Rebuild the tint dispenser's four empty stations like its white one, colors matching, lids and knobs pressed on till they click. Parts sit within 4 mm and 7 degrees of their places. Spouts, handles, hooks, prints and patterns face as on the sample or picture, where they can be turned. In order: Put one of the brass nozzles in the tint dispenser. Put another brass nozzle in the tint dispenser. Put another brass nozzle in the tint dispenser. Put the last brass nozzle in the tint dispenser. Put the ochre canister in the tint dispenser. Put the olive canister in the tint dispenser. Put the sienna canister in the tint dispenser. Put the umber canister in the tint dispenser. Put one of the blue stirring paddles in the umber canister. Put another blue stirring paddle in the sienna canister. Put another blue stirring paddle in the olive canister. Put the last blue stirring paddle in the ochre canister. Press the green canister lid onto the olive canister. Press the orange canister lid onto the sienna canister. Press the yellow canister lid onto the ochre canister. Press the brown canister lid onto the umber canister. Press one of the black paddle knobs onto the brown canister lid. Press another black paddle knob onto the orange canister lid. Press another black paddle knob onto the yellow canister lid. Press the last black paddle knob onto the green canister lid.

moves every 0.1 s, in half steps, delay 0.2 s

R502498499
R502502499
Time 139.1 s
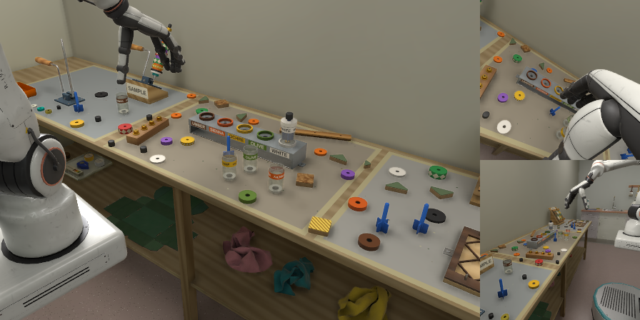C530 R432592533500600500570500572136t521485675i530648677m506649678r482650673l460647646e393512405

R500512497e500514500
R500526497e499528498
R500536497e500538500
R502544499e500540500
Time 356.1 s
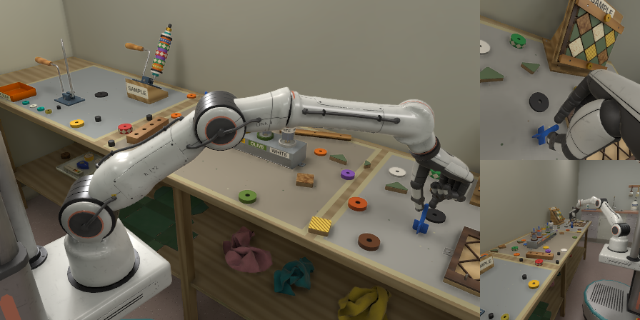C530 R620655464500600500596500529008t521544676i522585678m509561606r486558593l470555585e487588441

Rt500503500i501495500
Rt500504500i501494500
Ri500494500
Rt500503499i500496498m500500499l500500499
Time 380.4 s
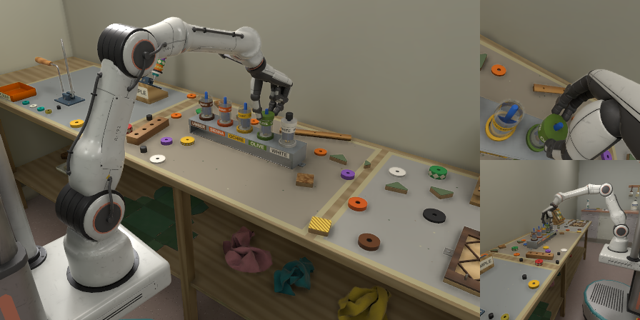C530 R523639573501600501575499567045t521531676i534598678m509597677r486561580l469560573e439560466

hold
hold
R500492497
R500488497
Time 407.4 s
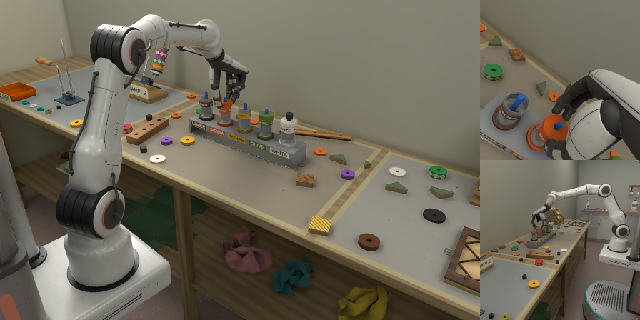C530 R486639600501600500557499582046t521532676i534599678m508598677r486561580l469559572e431562475

Rt500499500i500502500m500502500
Rt500496500i500505500m500506500r500499502l500499502
Ri500505500m500506500r500500505
Rt501498500r500497508l501497507
R500498497i500501500r500499504l501498504
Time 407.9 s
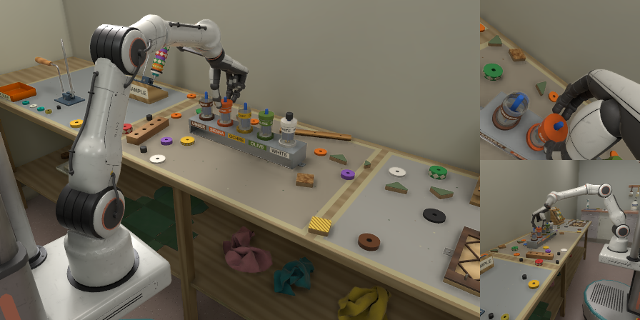C530 R486639600501600500557499582053t521528676i534602678m508602677r486561580l469559573e431562475

Rm501500500r500496506l501497505
Rt500501500r500497505l501498504
hold
Rr500500503l501500503
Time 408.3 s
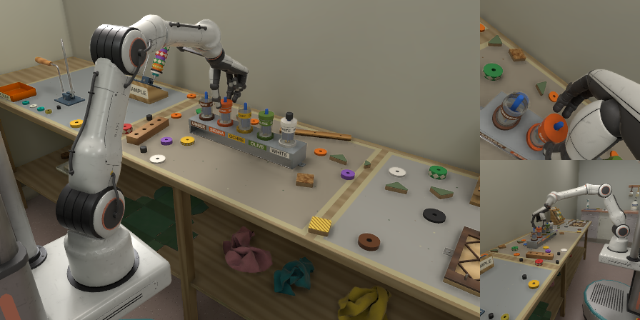C530 R486639600501600500557499582059t521526676i534606678m508606677r486559587l469556578e431562475

Rr500501502
R500494497t500497500i500503500m500503500l500501502
R500474497t500496500i500504500m500504500
R499452498500498500500l500501501
R489436499500488500500
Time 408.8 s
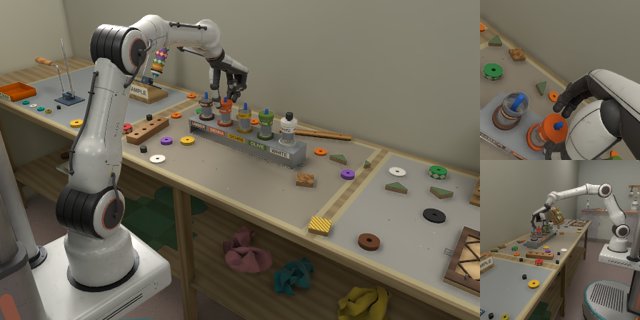C530 R486639600501600500557499582058t521527676i534606678m509606677r486557593l470554583e431562475

R471436503500480500500
R441450509500474500500
R412472515501472502500
R397492516501476502500
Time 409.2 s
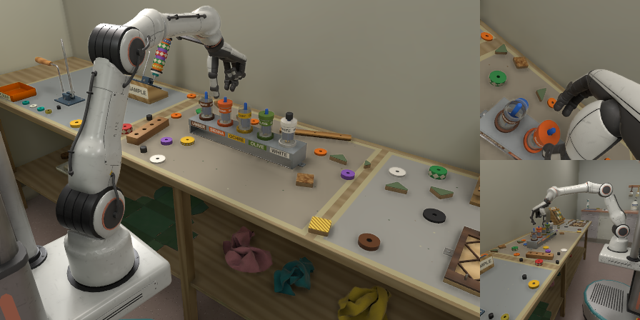C530 R483627600501600500550499586066t521523676i534610678m509610677r486557593l470555584e431561473

R395504516500480500500
R393510514500482500500
R395516516501484502500
R395520516500486503500
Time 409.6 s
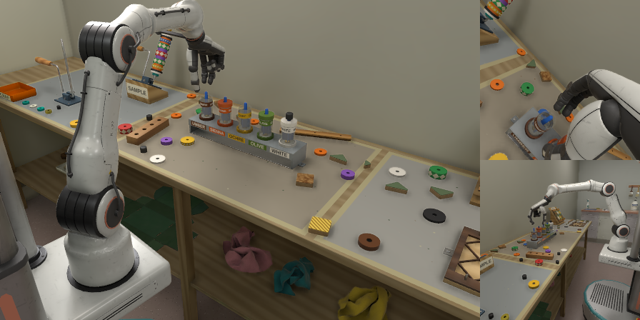C530 R463625604502600501534499594066t521523676i534610678m509610677r486557593l470555584e426559472

R395522516500486503500
R398522513501484502500
R400522514501482502500
R397522516501482502500
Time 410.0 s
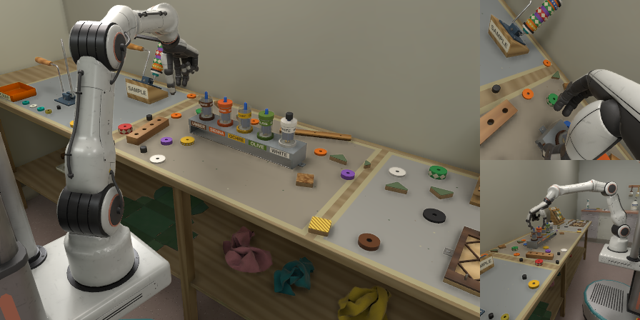C530 R439629608501600500523499597066t521523676i534610678m509610677r486557593l470555584e420559473

R397524516501482502500
R399522515501482502500
R397524516500482503500
R400522516500482503500
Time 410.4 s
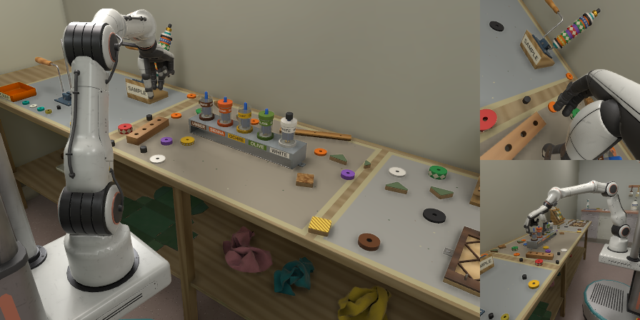C530 R420634612502600501511499599066t521523676i534610678m509610677r486557593l470555584e416560476

R397522516501482502500
R397522516501482502500
R399524515501482502500
R397524516501484502500
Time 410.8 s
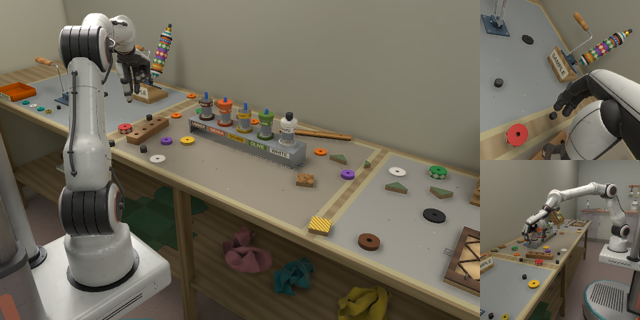C530 R394640617501600500495500600066t521523676i534610678m509610677r486557593l470555584e410564481

R399524518503488503500
R399526518503488503500
R400528516501486502500
R399530515501484502500
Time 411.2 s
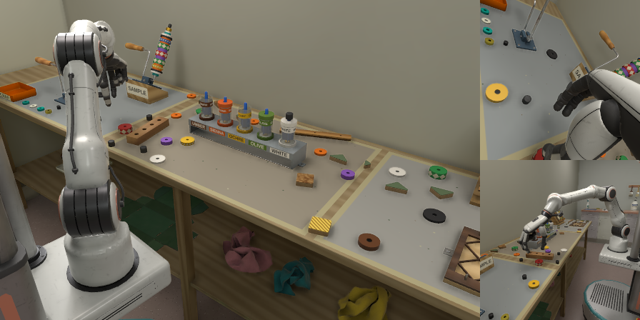C530 R372646621501600500484500599066t521523676i534610678m509610677r486557593l470555584e403569488

R402534515501484502500
R407540516501480502500
R416544514503478503500
R441542509503482503500
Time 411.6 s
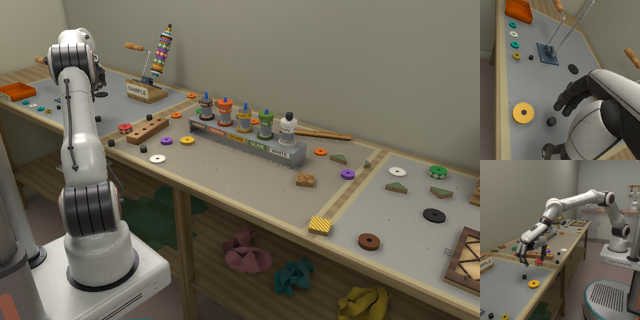C530 R349653625502600500472500596066t521523676i534610678m509610677r486557593l470555584e395578496

R469536507503490503500
R490520503
hold
R502496499501500502500
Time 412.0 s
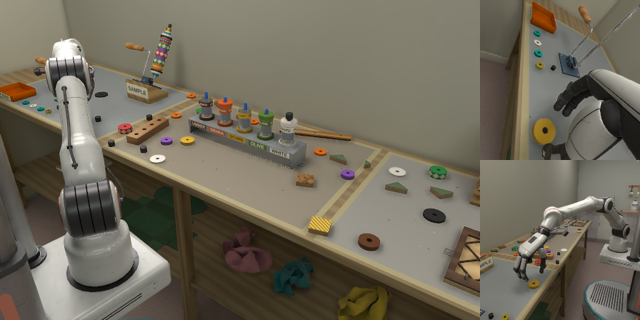C530 R336662627501600501460500592066t521523676i534610678m509610677r486557593l470555584e389587502

hold
R502500499
R502516499
R502530499
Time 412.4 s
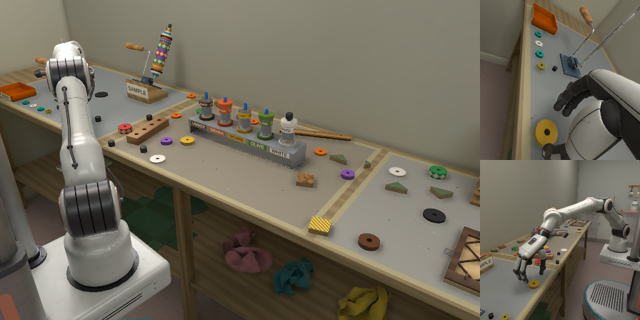C530 R335663628500600501459499591066t521523676i534610678m509610677r486557593l470555584e389587502

R502538499
R503532497
R503522497
R502514499
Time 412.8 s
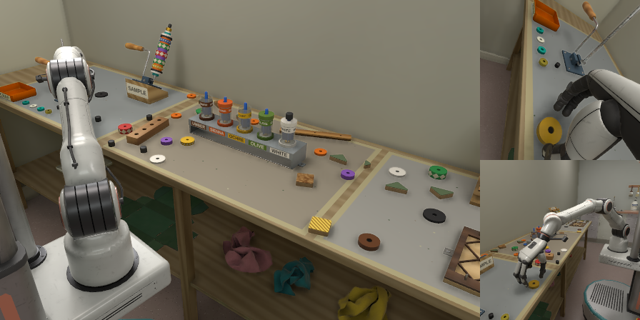C530 R335669628500600501460499591066t521523676i534610678m509610677r486557593l470555584e389588503

hold
R500502497
hold
hold
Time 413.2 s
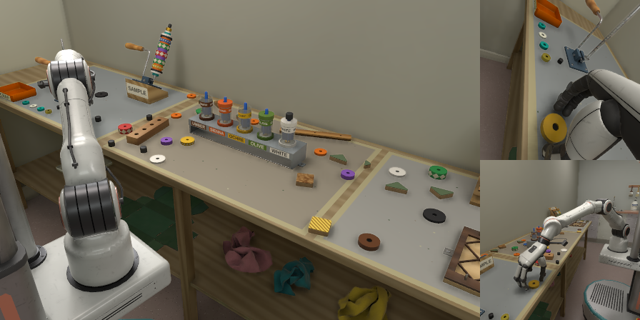C530 R335673628500600501460499591066t521523676i534610678m509610677r486557593l470555584e389589504

Rt500506500i500495500m500496500
R499498496
Ri500495500m500496500
Rt500504500i500495500m500496500
Ri500495500m500496500
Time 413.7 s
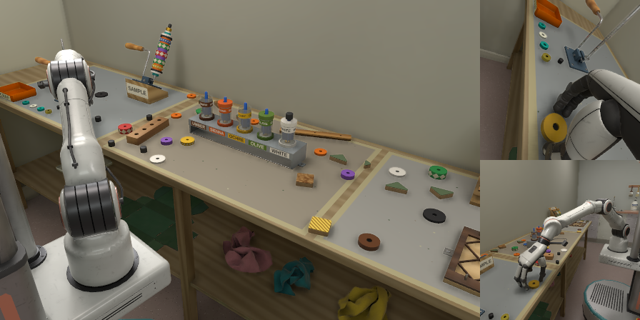C530 R335673628500600501460499591061t521526676i534607678m509608677r486557593l470555584e389589504

Rt500503500i500495500m500496500
Rt500503500i500495500m500496500
Rt500498500i500501500m500496500
Ri500501500m500496500
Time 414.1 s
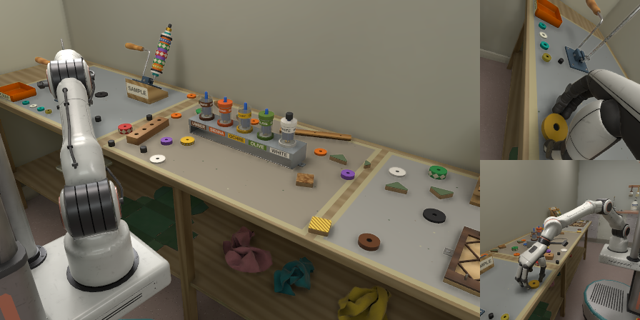C530 R335673628500600501460499591050t521530676i534601678m509602677r486557593l470555584e389589504

Rt500504500i500497500m499500500
Rt501513498i499493499m500498499r500500497l500500497
Rt501520497i499490498m500495498r500500496l501500496
Rm500493498r500500496l501501496
Rt501518497i499490498m500492498r500500496l501501496
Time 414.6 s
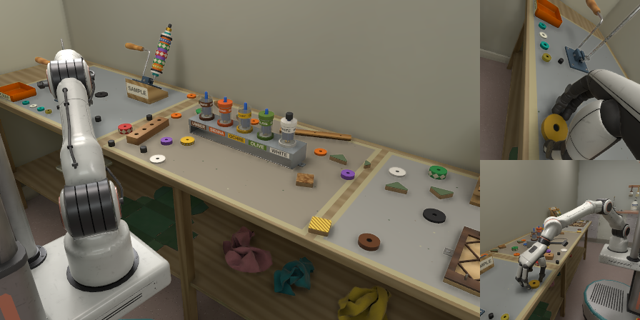C530 R335673628500600501460499591048t521531677i534599678m509600678r486557593l470556584e389589504

Rr500500496
Rr499500496l501501497
Rr499501496l500501497
hold
